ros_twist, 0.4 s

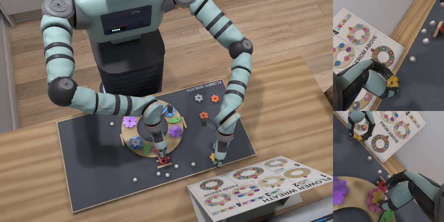R 553 0 67, 0 -1 -100, 100 0 0, 40, tips 13 13 105, 21 65 106, 6 65 105. L 650 197 53, 0 0 -100, -94 34 0, 27, tips 13 -19 104, 20 -58 105, 6 -58 105. Base. Camera 848 -120 1128, -38 17 -91, 30 95 5

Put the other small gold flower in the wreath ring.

right_twist: {linear: {x: 0.122, y: -0.014, z: 0.034}, angular: {x: 0.00, y: 0.00, z: 0.60}}
right_gripper: {position: 0.039}
right_thumb: {thumb_x: 0.000, thumb_y: 0.000, thumb_z: 0.000}
right_index: {index_x: 0.000, index_y: 0.000, index_z: 0.000}
right_middle: {middle_x: 0.000, middle_y: 0.000, middle_z: 0.000}
left_twist: {linear: {x: -0.134, y: -0.098, z: 0.062}, angular: {x: 0.00, y: -0.01, z: 0.34}}
left_gripper: {position: 0.012}
left_thumb: {thumb_x: 0.000, thumb_y: 0.000, thumb_z: 0.000}
left_index: {index_x: 0.000, index_y: 0.000, index_z: 0.000}
left_middle: {middle_x: 0.000, middle_y: 0.000, middle_z: 0.000}
cmd_vel: {linear: {x: 0.000, y: 0.000}, angular: {z: 0.000}}
